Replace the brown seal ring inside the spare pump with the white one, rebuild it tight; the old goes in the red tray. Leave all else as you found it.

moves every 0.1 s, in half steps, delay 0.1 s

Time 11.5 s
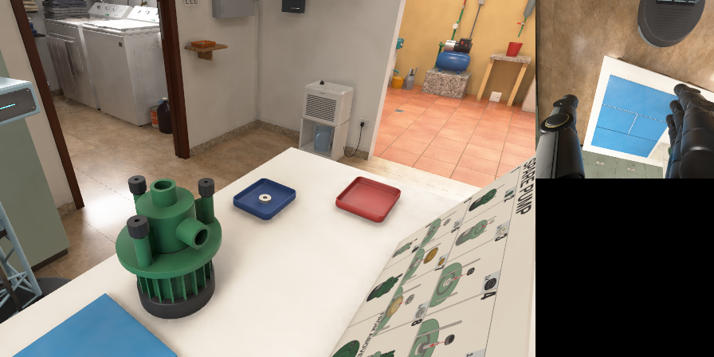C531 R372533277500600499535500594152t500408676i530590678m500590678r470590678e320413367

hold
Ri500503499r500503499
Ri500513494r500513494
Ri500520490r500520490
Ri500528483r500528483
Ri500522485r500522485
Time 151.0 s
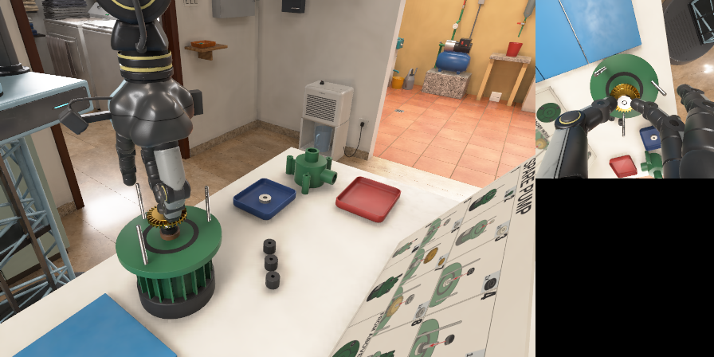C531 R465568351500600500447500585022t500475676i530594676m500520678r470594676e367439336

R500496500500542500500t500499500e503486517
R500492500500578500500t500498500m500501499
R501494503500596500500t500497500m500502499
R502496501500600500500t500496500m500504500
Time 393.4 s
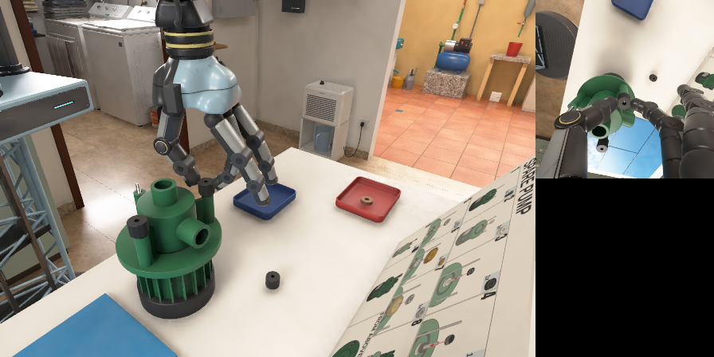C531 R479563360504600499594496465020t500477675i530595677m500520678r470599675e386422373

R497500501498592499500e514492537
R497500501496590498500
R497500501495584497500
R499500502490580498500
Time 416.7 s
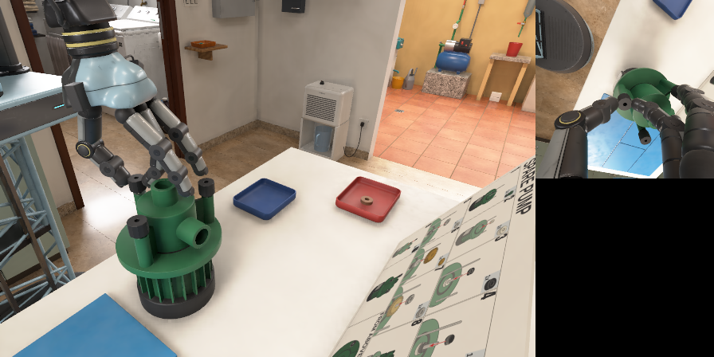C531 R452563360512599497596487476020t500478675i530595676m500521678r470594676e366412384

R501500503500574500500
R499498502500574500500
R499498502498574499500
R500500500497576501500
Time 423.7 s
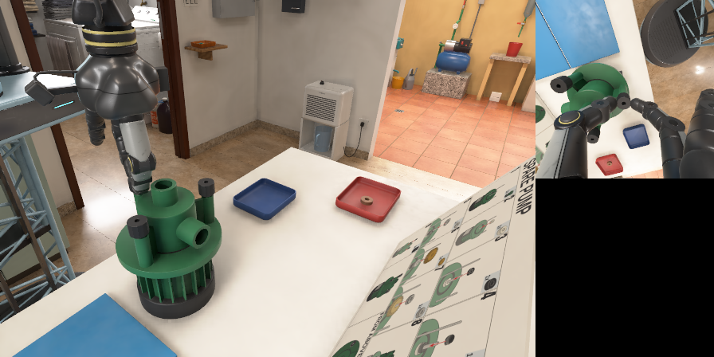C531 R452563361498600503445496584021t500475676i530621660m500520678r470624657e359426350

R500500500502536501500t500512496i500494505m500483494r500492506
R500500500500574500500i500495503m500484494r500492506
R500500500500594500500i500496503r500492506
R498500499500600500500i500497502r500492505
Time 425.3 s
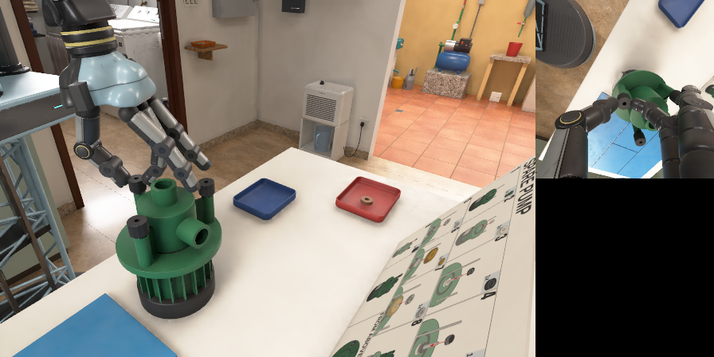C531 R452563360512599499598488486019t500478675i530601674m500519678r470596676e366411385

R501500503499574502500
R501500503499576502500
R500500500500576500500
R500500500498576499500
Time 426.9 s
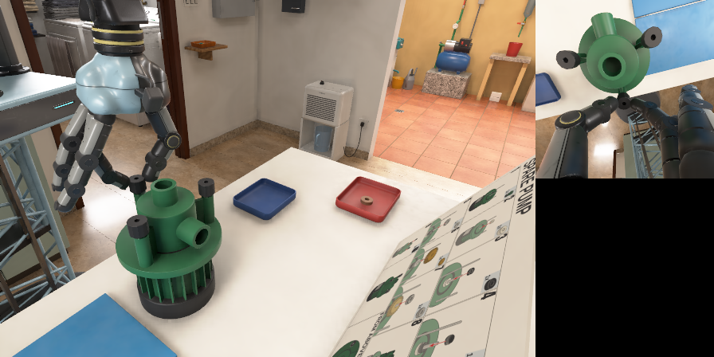C531 R452563360496600497416495447019t500477676i530601674m500519677r470596676e380412397

R498500499500596500500
R499500502500566500500
R500500500500528500500
hold
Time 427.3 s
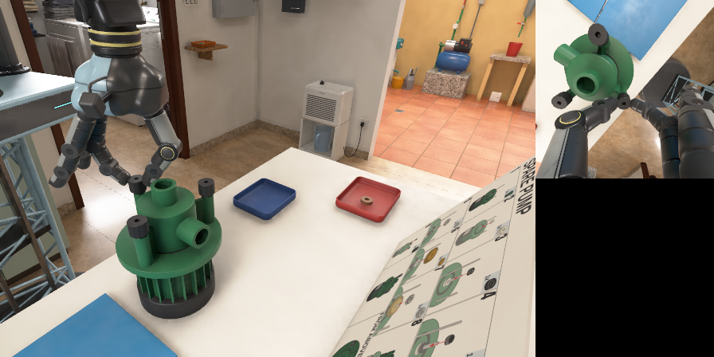C531 R452563360496600500400496507019t500477676i530601674m500518677r470596676e382413399

hold
Rt500507498i500504498m500490497r500499500
R498500499500498500500t500501500i500501500m500498500r500499500
Rt500499500m500501500r500501500
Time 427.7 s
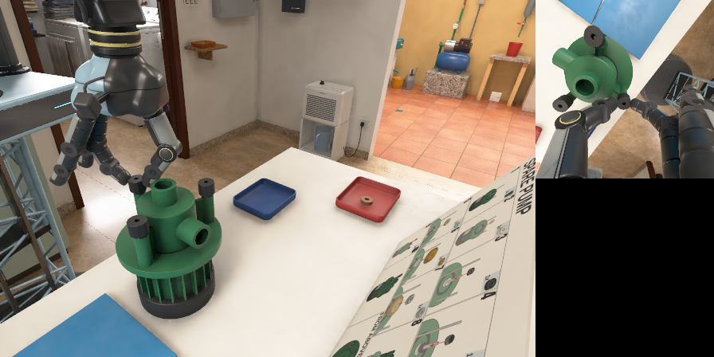C531 R452563360496600500401496509019t500476676i530602674m500519678r470595676e382413399

R500500500500492500500r500501500
R500496500500460500500t500499500m500501500
R500492500500426500500m500501500
R499492502500406500500t500497500i500506497m500504500r500505497
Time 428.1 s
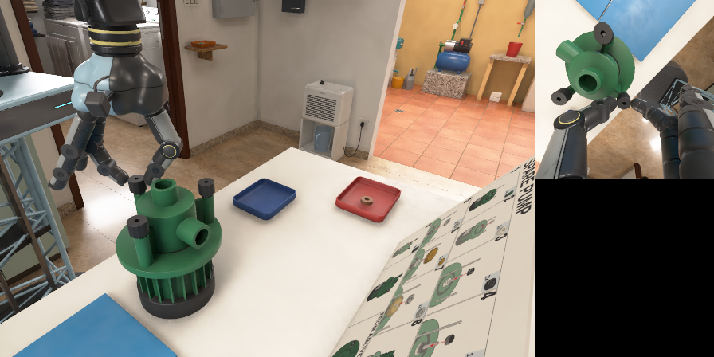C531 R452562360495600500401495490023t500474676i530600675m500521678r470596676e381413398

R500496500499402502500t500497499
R500500500497402505500i500508495r500509495
R502500501494402508500t500499500i500513491m500502500r500515491e493500492
R501500503493402506500i500512492r500516490
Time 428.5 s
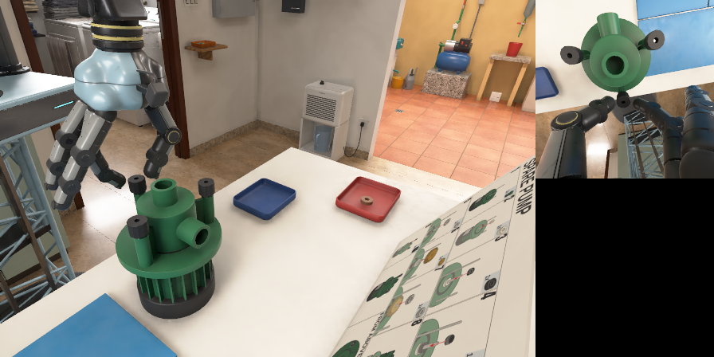C531 R452562360495600495432492428029t500472675i530607671m500524678r470603672e379412397

R499500502492404503500i500507495r500516489
R497500501496410500500t500501500i500505496r500511491
R499500502498414499500i500506495r500507494
R498500499500418500500r500504496
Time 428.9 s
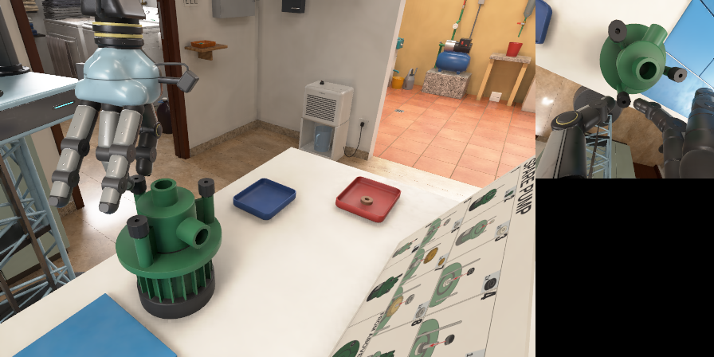C531 R452562360499599487493487401030t500472676i530616664m500525678r470621660e376411397

R498498499500422500500i500508493
R500498500502424501500i500505496
R498500499502426501500i500505496r500501499
R498502499500426500500i500504497
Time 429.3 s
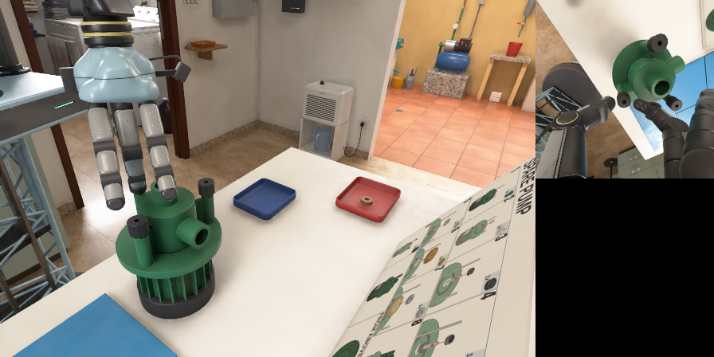C531 R452561361506599489548488413030t500472676i530622660m500525678r470624657e372410396

R498500499501428498500
R498500499501428498500e481500474
R499500497502428501500
R499500497502426501500
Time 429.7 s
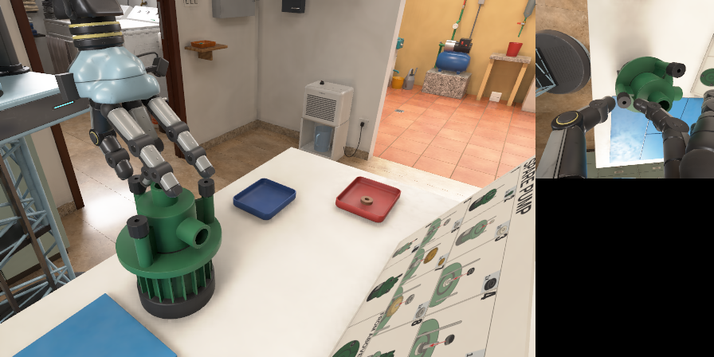C531 R452562361511599493586487450030t500472676i530624657m500525678r470624657e368410392

R500500500502426501500
R500500500501426498500
R501500498501424498500
R501500498500422500500
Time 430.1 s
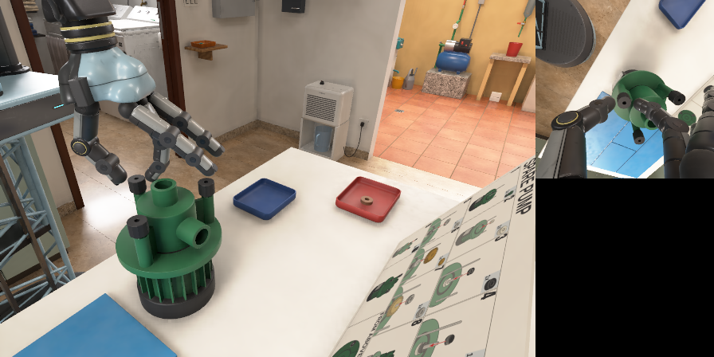C531 R452562361513599500599487501030t500472676i530625657m500525678r470624657e366411386

R501500498502418501500
R501500498502412501500e485518442
R501500498498408504500
R501500498493404506500
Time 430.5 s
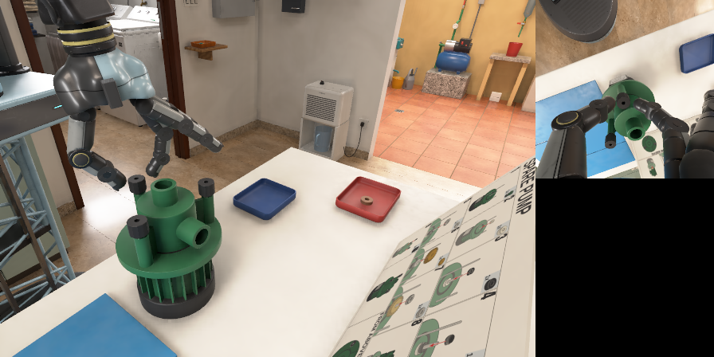C531 R452562360510599507580488559030t500472676i530625657m500525678r470624657e363413377

R503500504492402507500
R501500503493402506500e501520454
R501500498495404502500
R500500500498404499500
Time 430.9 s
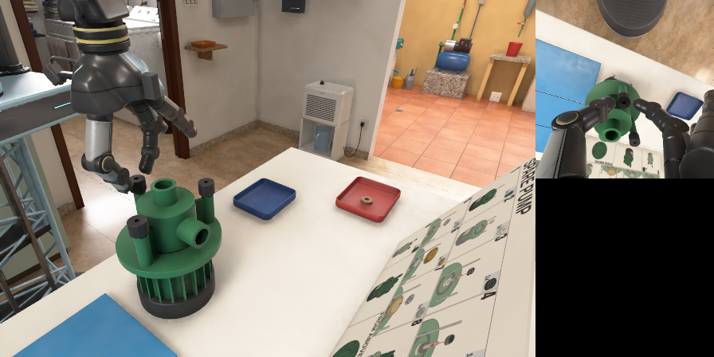C531 R452561361501600505522495597030t500472676i530625657m500525678r470624657e363417367

R501502503500402500500
R500506500500402500500
R501508498500424500500
R500506500500462500500
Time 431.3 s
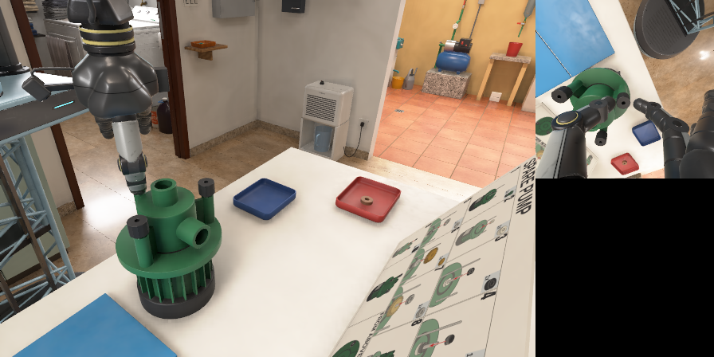C531 R452562360498600504453495588030t500472676i530625657m500525678r470624657e361423357

hold
hold
hold
Rt500503500m500497500
Rt500504500m500495500
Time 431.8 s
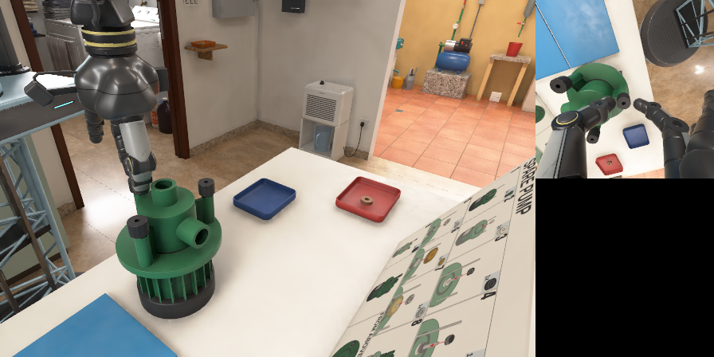C531 R452563361498600504445496584029t500473675i530625657m500525678r470624657e361424354

hold
Rt500504500m500495500
R500500500t500499500m500495500
Rm500495500
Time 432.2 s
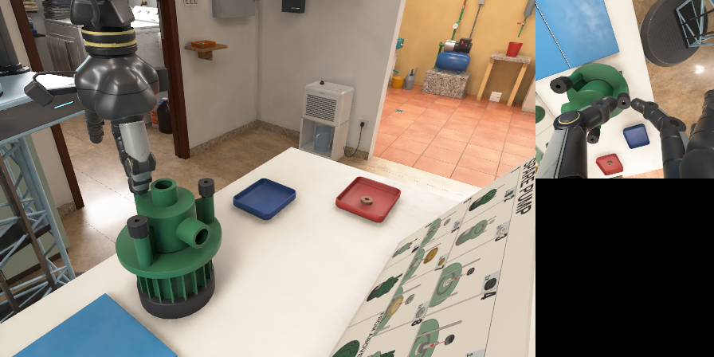C531 R452563361498600504445496584021t500476676i530625657m500520678r470624657e361424354

Rt500503499i500499501m500496498r500499501
Rt500508498i500494505m500490496r500495504
Rt500512496i500493506m500485493r500493506
Rt500512496i500492506m500484493r500492506
R500500500500522500500i500492506m500483493r500492506
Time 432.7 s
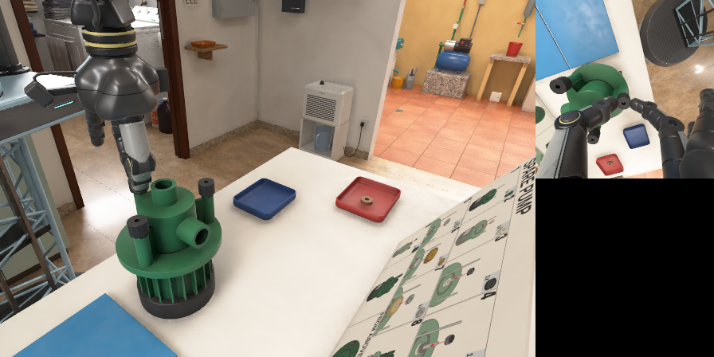C531 R452563361498600504446495584018t500477675i530619661m500518678r470619661e361424354

R500500500500560500500i500492506r500492506e506484529
R499500502500588500500i500492505r500492505
R500500500500598500500i500492505r500492505
R500500500502598501500i500492505r500492505
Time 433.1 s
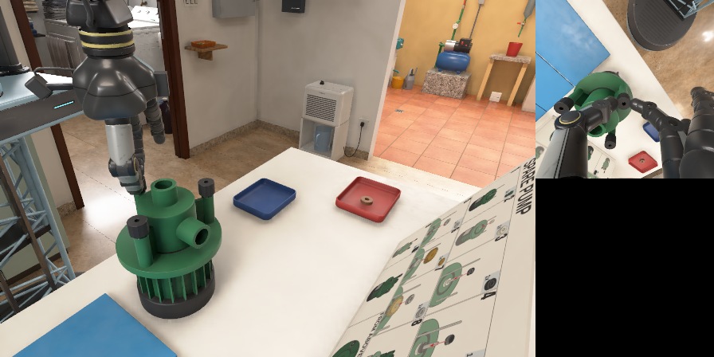C531 R452563361500600505488495599018t500477675i530610668m500518677r470610668e362421359

R498500499503598499500i500492505r500492505
R498500499505598498500i500492505r500492504
R497500501509598495500i500492504r500492504
R497500501508596493500r500493503
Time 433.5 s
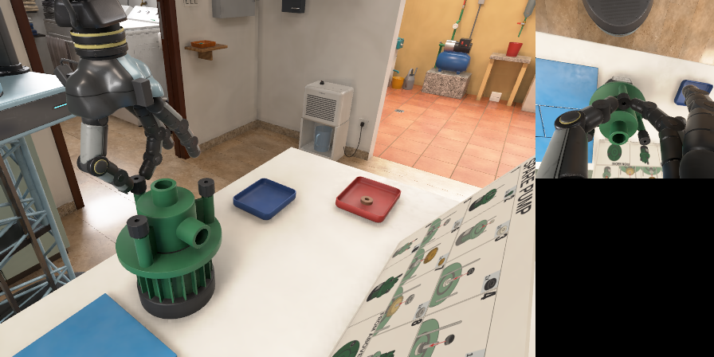C531 R452563360505600506556492582018t500477675i530600674m500518677r470600673e364417370

R497500501504594495500
R497500501502592496500i500497501
R499500502501588498500e506486545
R499500502500582500500
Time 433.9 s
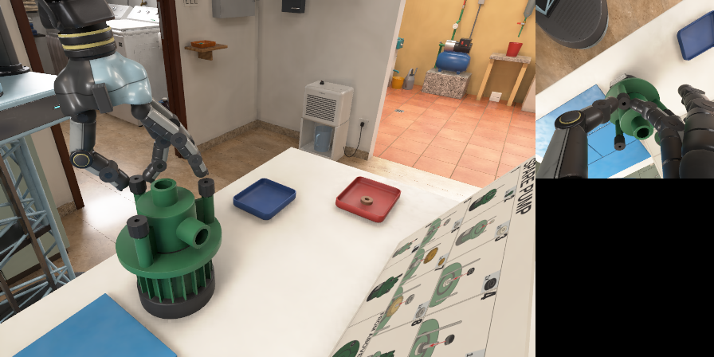C531 R452563360512599504595487528018t500477675i530595676m500519678r470595676e365413380

R499502502500578500500
R499500502500576500500
R499500502497576501500
R499500502499574502500
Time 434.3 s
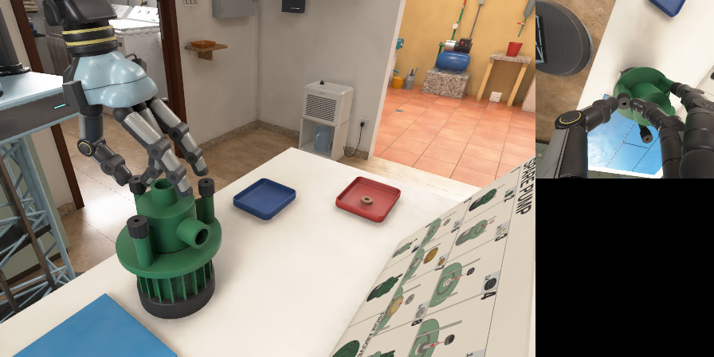C531 R452563360512599497595487471018t500478675i530594676m500519678r470595676e367411388

R499500502500572500500
R499500502498572499500
R499500502497572501500
R499500502499572502500
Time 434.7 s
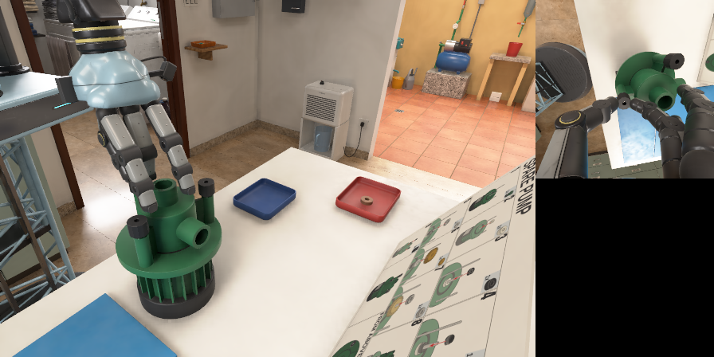C531 R452563360509599491567487427018t500478675i530594676m500519678r470595676e370410393

R500500500500574500500
R500500500500578500500
R500500500499580502500e520504505
R500500500499582502500
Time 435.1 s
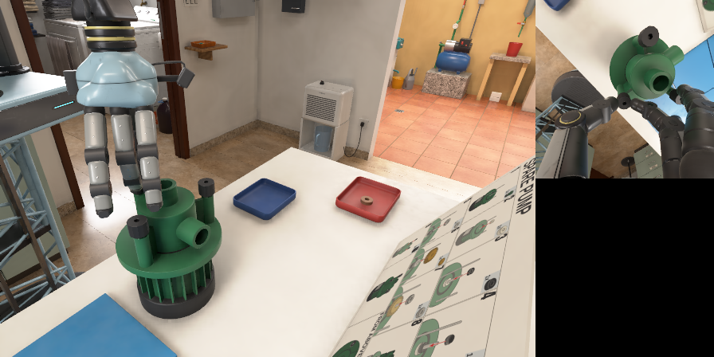C531 R452563361503599488519488403018t500478675i530594676m500519678r470595676e374411397

R500500500500586500500
R500500500503592499500
R499500497505596498500
R499500497507598494500
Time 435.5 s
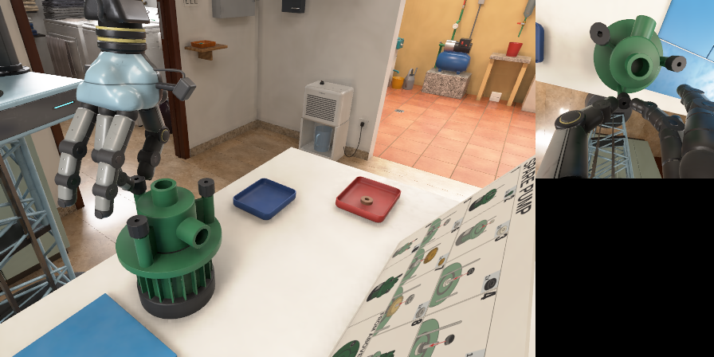C531 R452563360495599490456489411018t500478675i530594676m500519678r470595676e379412398

R496500498508598493500
R498500499504598495500
R498500499501598498500e505502503
R499500502498598499500
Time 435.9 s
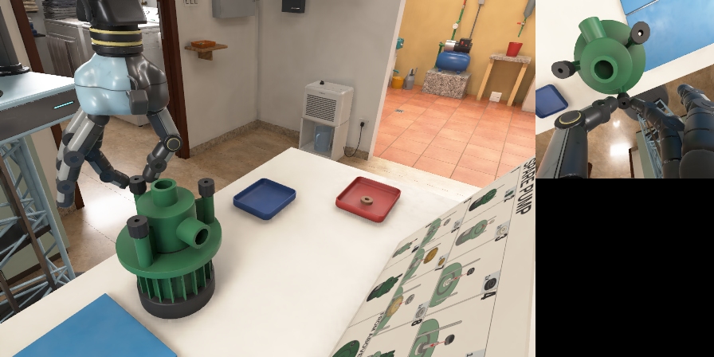C531 R452563360495600498408495461018t500477675i530594676m500518677r470595676e381413398

R499500502500586500500
R500500500500550500500
hold
hold
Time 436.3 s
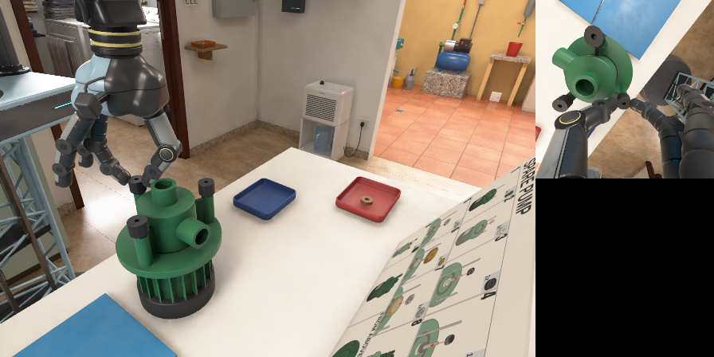C531 R452563360495600500401495510018t500477675i530594676m500518677r470595676e382413399

Rt500510497m500485494
Rt500504499m500493498
Rt500499500m500499500
R499500502500492500500m500501500
R499496502500460500500t500499500
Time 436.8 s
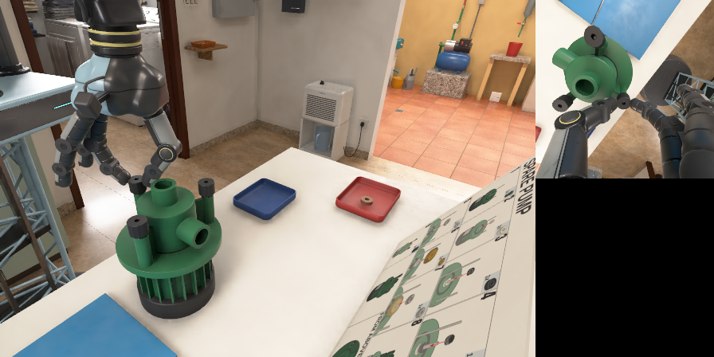C531 R452563360495600500401495509020t500476676i530594676m500519678r470595676e382413399

R500492500500426500500m500501500
R498492499500406500500t500498500i500502499m500502500r500502499
R500496500499402502500t500497500m500504500
R500500500497402505500m500503500
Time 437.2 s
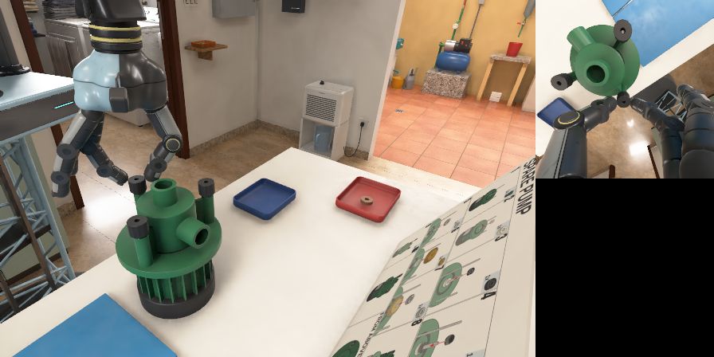C531 R452562360496600498407495465023t500474676i530594676m500520678r470595676e380412399

R502500501494402508500i500513494m500504500r500512494
R502500501493402506500t500501500i500517491r500516491
R501500503494404504500t500501500i500516490r500520488
R497500501495410502500i500514490r500517488e478494494
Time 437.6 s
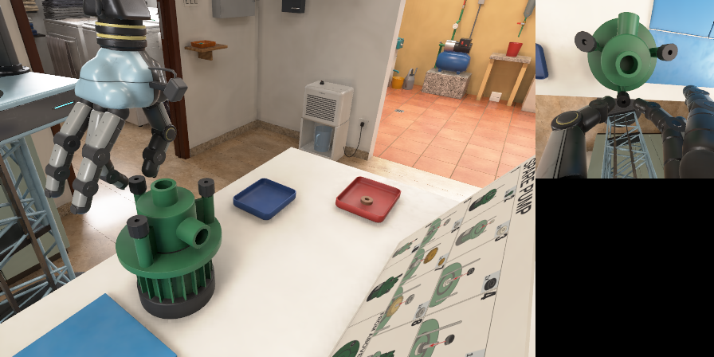C531 R452562360495599491453490412029t500472676i530606671m500524678r470605671e379412398

R498500499498414499500i500513490r500512491
R498500499500418500500t500499500i500510492r500507494
R497500501500422500500i500506495r500504497
R499500502501424498500
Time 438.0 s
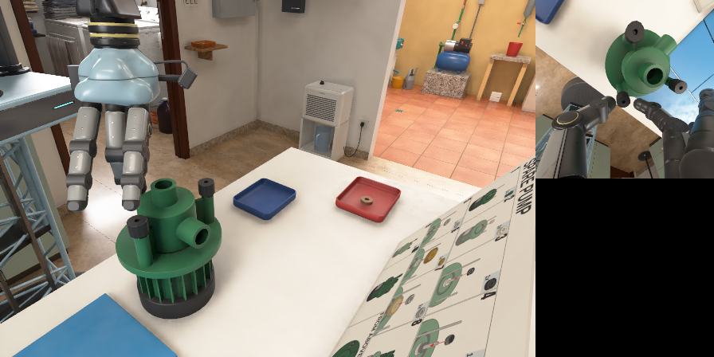C531 R452562360502599487515487402029t500473676i530622660m500525678r470622659e374411397

R498500499503424499500
R499500497502426501500
R501500498500428500500
R500500500500428500500
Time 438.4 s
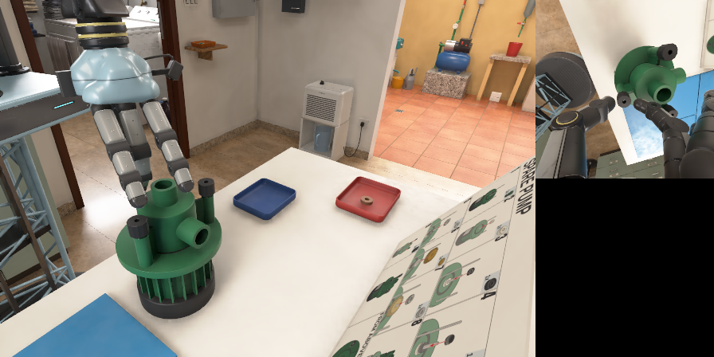C531 R452562360508599490565487425030t500472676i530624657m500525678r470624657e371410395

R496498498502428501500
R498500499502428501500
R501500498503428499500e485504466
R500500500501428498500
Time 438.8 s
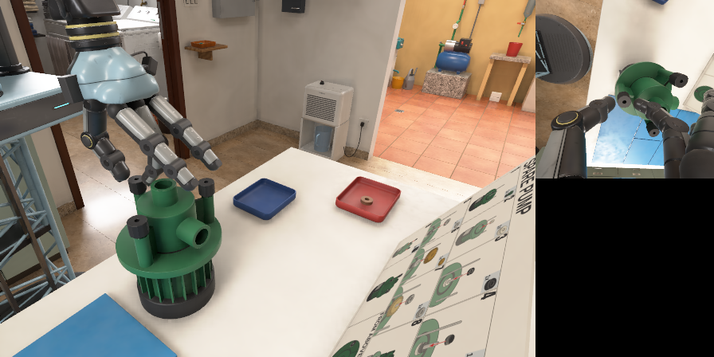C531 R452562360512599496594488468030t500472676i530625657m500525678r470624657e368410391

R499500497501426498500
R500500500500424500500
R501500498502420501500
R501500498501414503500e490516447
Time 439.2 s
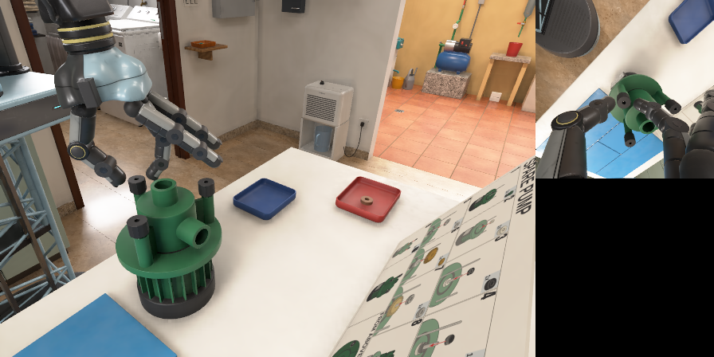C531 R452562361513599502597487521030t500472676i530625657m500525678r470624657e365411384

R501500498499410502500
R501500498496408505500
R502500501492404507500
R502500501491402505500
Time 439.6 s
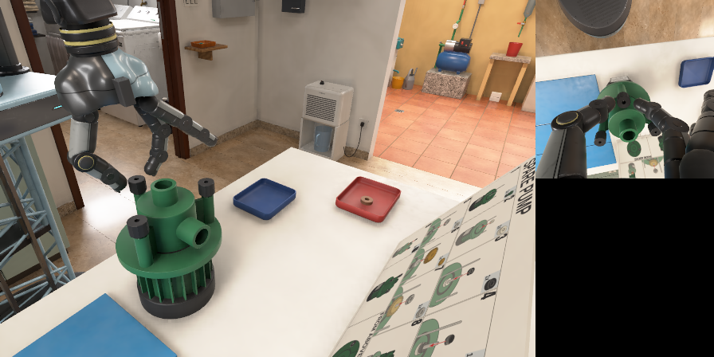C531 R452562360507599507565490575030t500472676i530625657m500525678r470624657e363415374

R500500500494402504500
R498500499497404501500e492520452
R500502500500404500500
R500506500500402500500
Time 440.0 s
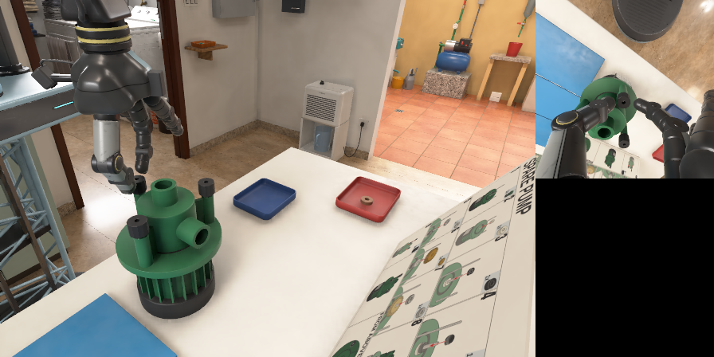C531 R452561361500600505499495600030t500472676i530624657m500525678r470624657e363418366

R502508501500418500500
R502506501500454500500
hold
hold
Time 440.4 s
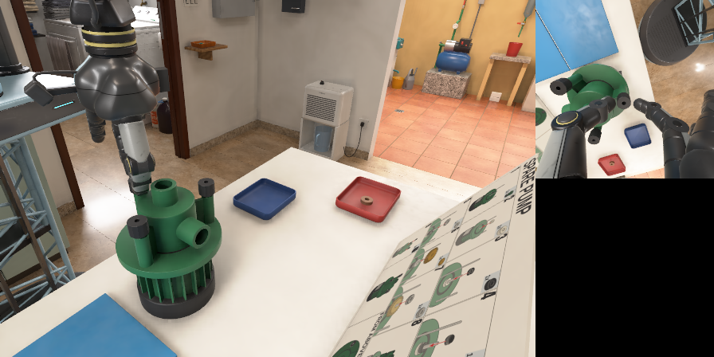C531 R452563360497600504446495584030t500472675i530624657m500525678r470624657e362423357

hold
Rt500502500m500497500
Rt500504500m500495500
hold
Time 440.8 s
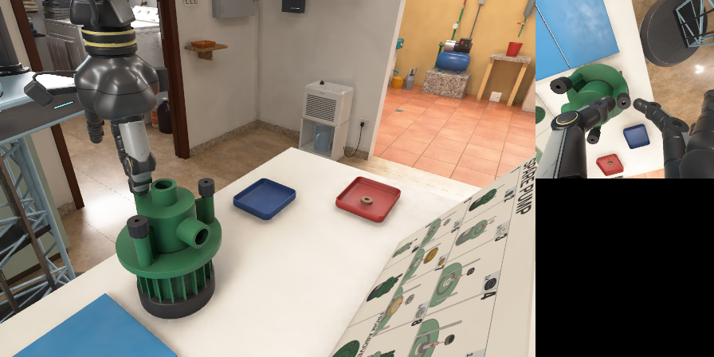C531 R452563360498600504446496584028t500472675i530624657m500524678r470624657e362423357

Rt500504500m500495500
Rt500504500m500495500
Rt500499500m500495500
Rt500502499m500496498
Rt500507498i500494505m500490496r500495504
Rt500512496i500493506m500484493r500493506
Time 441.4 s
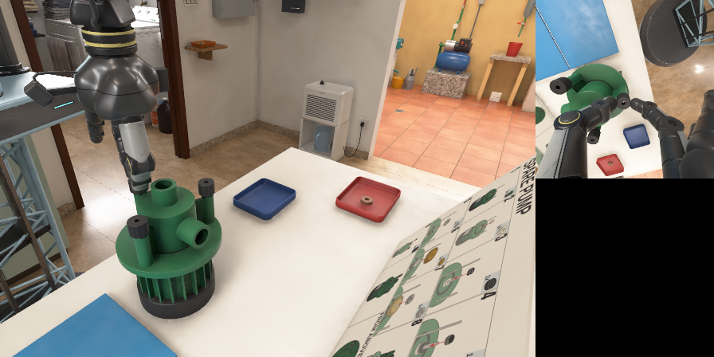C531 R452563361497600504446495584021t500475676i530624657m500519678r470624657e362423357

Ri500493506r500493506
R500500500500516500500t500511496i500492506m500483493r500492506
R500500500500552500500i500492506r500492506
R500500500500586500500i500492506r500492506
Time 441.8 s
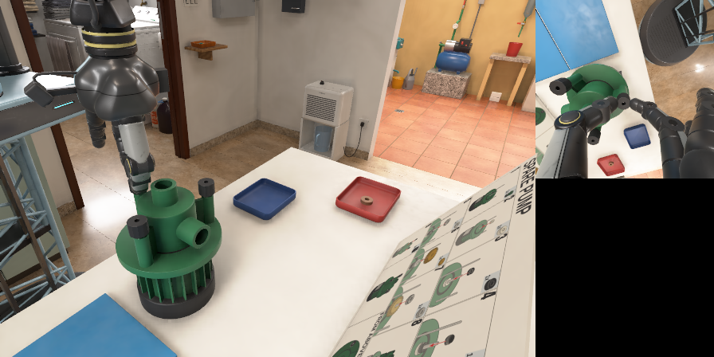C531 R452563361498600504449495586018t500477675i530617664m500518678r470617664e362423357

R501500503500600500500i500492505r500492505
R500500500500602500500i500492505r500492505
R500500500503600499500i500493504m500484494r500494504
R498500499505600498500i500493504r500493504e500486533
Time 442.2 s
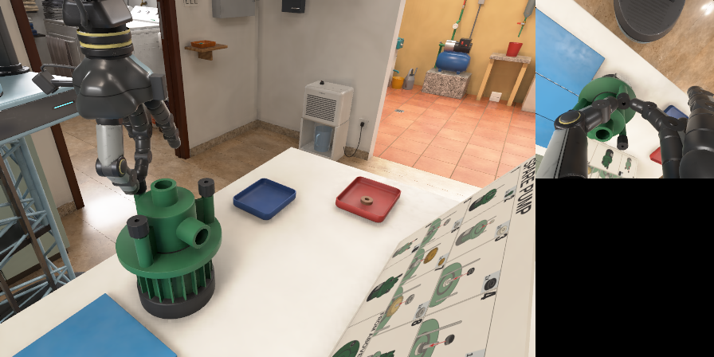C531 R452563361501600505514495599018t500477675i530606671m500518677r470606671e365418368

R498500499509602495500
R498500499508600493500i500495502r500498501
R497500501505594494500r500498501
R497500501502588496500i500497501
